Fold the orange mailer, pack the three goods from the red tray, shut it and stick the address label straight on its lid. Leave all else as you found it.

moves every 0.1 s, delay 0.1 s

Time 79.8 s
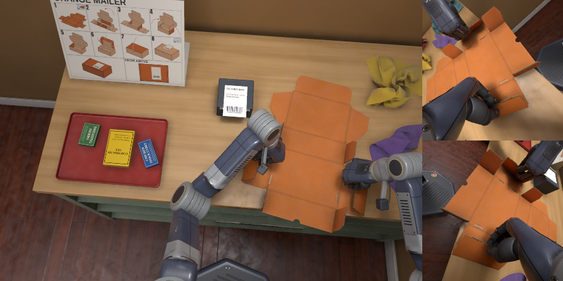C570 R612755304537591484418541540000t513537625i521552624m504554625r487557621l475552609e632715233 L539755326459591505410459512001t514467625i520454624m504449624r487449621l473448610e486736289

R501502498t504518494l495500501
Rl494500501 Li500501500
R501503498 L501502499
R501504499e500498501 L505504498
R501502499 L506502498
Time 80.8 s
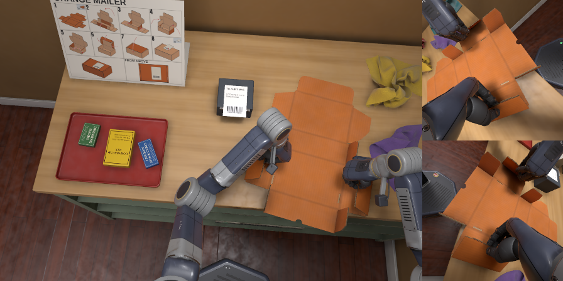C570 R611750305538591482419542540000t513537625i520552624m504554625r487557621l473551609e632712234 L542750326457590506411457512001t514468625i520454624m504449624r487449621l473448610e488733291

R490484501 L508485497e499483508
R487487503 L511486496e501483508
R485490503r501497499l498501501 L513489495i500499500e503484507
R484491503500501500500 L515492495t506479493l496504498e505486505
R485493503 L513494495e506490503
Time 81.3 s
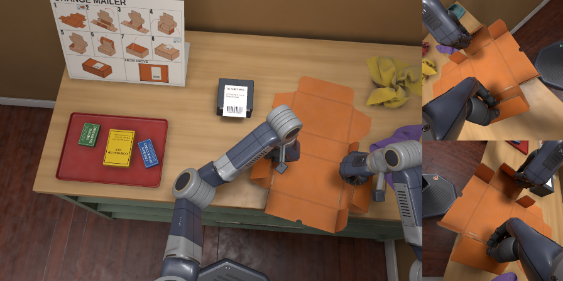C570 R606744306538591481419543540001t513537625i520552624m504554625r488558622l472551609e630708238 L547744324457590506411457512001t514468625i520454624m504449624r488449621l473447611e488724295

L507497497t507479493
Rt506518494l499500500 L503499498
hold
hold
R495499500t507518494l500499500 L504499498
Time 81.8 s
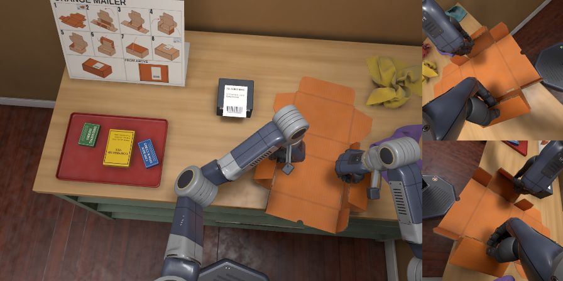C570 R603742307538590481419543541001t513537625i520552625m504554625r488558622l472552609e629707240 L549742323457590505411457512002t514468625i520454624m504449624r488449621l473447610e489721296

R492499501 L507499497
R491499501 L508499497t507478493
R492499501 L506499497
R499498500 L498499501500499498500
R507497498501501502500 L489498505500499497500
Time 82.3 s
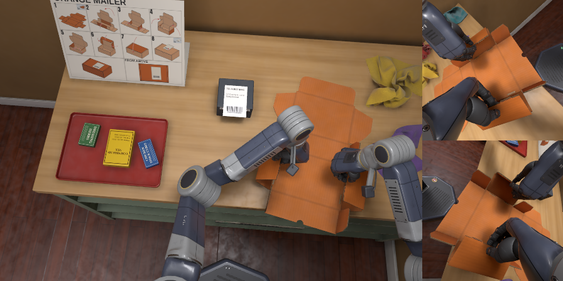C570 R600742308538590481419543540002t514537625i520553625m504555626r488559622l472551609e627707241 L552742322457590505411457512003t514469625i520454624m504449624r488450621l472447610e491720296

R511497497502501503500 L483497507500499497500e483500502
R511497496502501503500t507517495i500491496m500493496l501501500 L482497508500499497500e479496504
R511498496503501505500 L482498508500500494500e478501502
R511499496504501507500 L481499508499500491500r500502499
R511499496505501509500 L480499508498499489500
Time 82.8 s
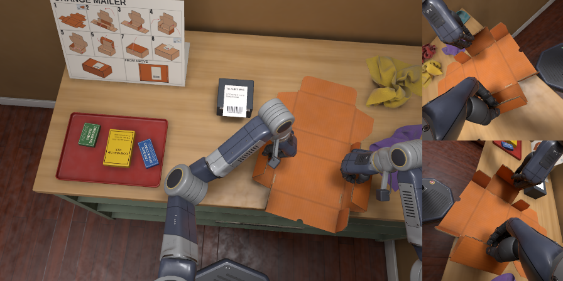C570 R606741307532593483417536543001t514537625i521552624m504555625r488558622l473551609e630708238 L543741327464593505408464513000t515467625i520454624m504449624r487449621l473448609e482720297

R512500496506501511500 L480500508498499487500
R512501496506501512500 L481500508499500486500
R512502495507502512500 L481501508499500487500
R513503495507503512500e508514482 L481503508498500487500
R513505495507503512500 L481505508498500486500
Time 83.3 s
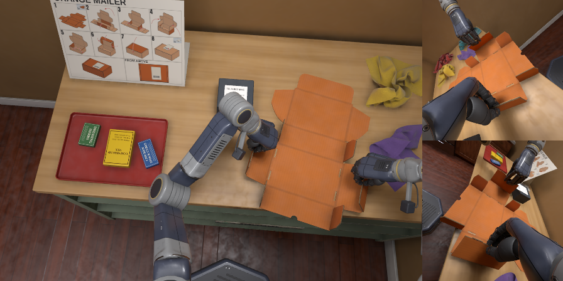C570 R612742305511599494413512548000t514538625i521551624m504554625r488558622l473552609e635715229 L533742332488599502402487515000t515467625i520454624m504449624r487449621l472448609e471728293

R512506495507504512500 L480506507498500486500
R511506495506504511500 L482505507498499488500i501500500
R507503496504502507500 L489503504499499493500l498503499
R502501498
hold
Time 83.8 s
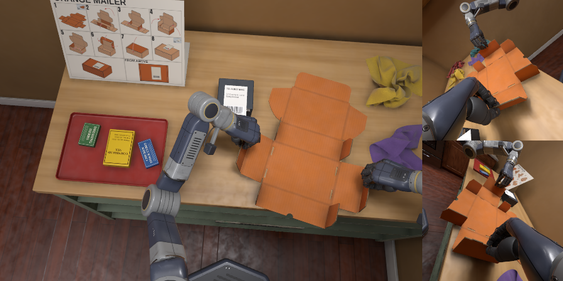C570 R617744304493600504415492552000t514537625i521550623m504554625r488558622l473552609e637724221 L526744335508600499402508516000t516466625i521454624m504449624r487448622l471449609e464736288

Rt505517494i500495498r500496498 L500499499500499500500
Rt504513496i500496498m500495497 Lt504485495l500502500
Rt501504499i500499499m500498499r500499500 Lt501495499r500501500l500501500
R499499499t500499500i500501500m500501500r500501500l500501500 Lt500501500i500499500m500499500r500499500l500499500
R499498499t500498500i500502500m500503500r500503500l500503500 Lt500502500i500498501m500497500r500498500l501499499
Rt501497500i500503500m500504500r500504500l500504500 L499498499t500502499i500495501m500496500r500496500l499496500
R500498499t501496500i500505500m500504500r500505500l500505500 Lt501503499i500494501m500495500r500495500l500496500
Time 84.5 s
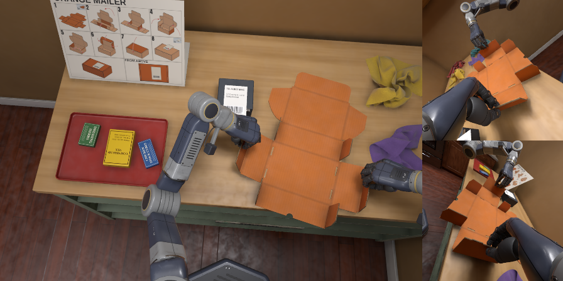C570 R617744304493600504415492552004t514535626i521552623m504556624r488560622l473554609e637724221 L526744335508600499401508515004t515470625i521454624m504447623r487447622l473448609e464736288

R500496499t501489499i500514501m500511500r500509500l500514500 L500496499t500510499i500480501m500488501r500490500l498482500
R499486499t501492499i500512502m500509501l500511500 L500487499t500516500i500474502m500482502r500481500l500482500
R498476498r500503500 L501478498t500517500i500472500m500480502r500478500l500479500
R490477491503498498500i500503501l500505500 L507476497t500511500i500482499m500485501
R479483483507496496500t500501500 L516481494500499499500t500503500l501491499
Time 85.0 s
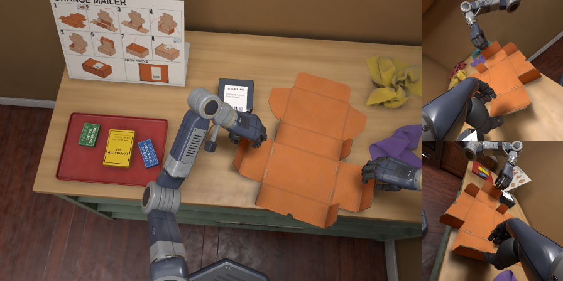C570 R617737303494600505415492552025t515526625i521566625m504567625r488569622l473567609e638721222 L527737335508600499401508515047t515487625i521425626m504425626r487424622l472423610e464733290

R469490474510495495500i500501500e504514480 L531488490500498498500t500499500e513495505
R461496468512493494500e502520476 L542493488500497498500t500498500e517498504
R457500466513492493500e498523477 L547496487500496498500l500499500e522500503
R458505467514492492500 L547498487500496497500e523501501
R465519473513495489500 L542505487500496498500
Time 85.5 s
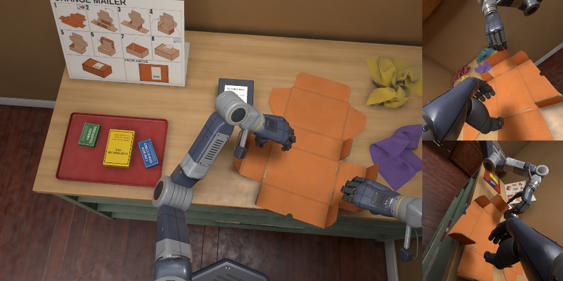C570 R598734289504596527408493539025t515527625i521567625m504567625r488568622l473570609e639729211 L548732330511599499401511510052t515487624i521420625m504420626r487420622l473417609e473730293

R473530480511498488500 L537515488500496501500
R484520488506499493500 L530528490500495504500
R495506496502499498500 L524538492500495506500
L521543493500495506500
L519541493501496506500
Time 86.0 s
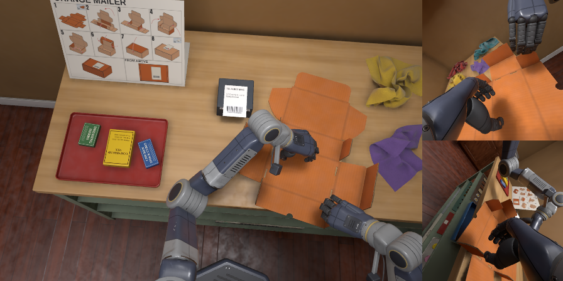C570 R589742282516590540407500536025t515527625i521567625m504567625r488568622l473570609e635740202 L566746324504600499400504501052t515487624i521420625m504420626r487420622l473417609e482734291

R499499499 L511524494501498504500
L502507497
hold
hold
hold
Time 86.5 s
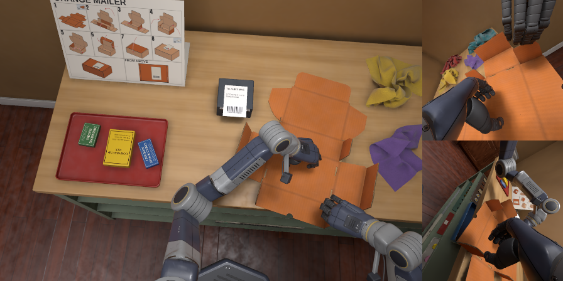C570 R589742282515591540407500536025t515527625i521567625m504567625r488568622l473570609e635740202 L569756323500600500400500498052t515487624i521420625m504420626r487420622l473417609e485738288

hold
R501507499t500506500i500496500m500495500r500495500l500495500 L504511498
R502515498 L507523497
R503518498t500506500i500495500m500494500r500495500l500495500 L505523498e500507495
R503518498t500505500i500495500m500494500r500495500l500494500 L501517499e498504497
R502518499t500500499i500495500m500494500r500495500l500494500 L499514499
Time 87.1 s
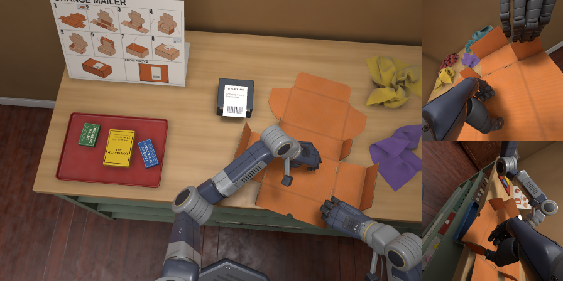C570 R590748282515591540406500535015t515532625i521563625m504562626r488563622l473565609e633744198 L572763322500600500400500498052t515487624i521420625m504420626r487420622l473417609e486740286

R502517499t500499500i500495500m500494500r500495500l500494500 L498515499
R501511500i500495500m500494500r500495500l500494500 L498516499
Ri500495500m500494500r500495500l500494500
Ri500495500r500495500
R500500501t500505499i500498499m500498499r500496500 Lt500498501
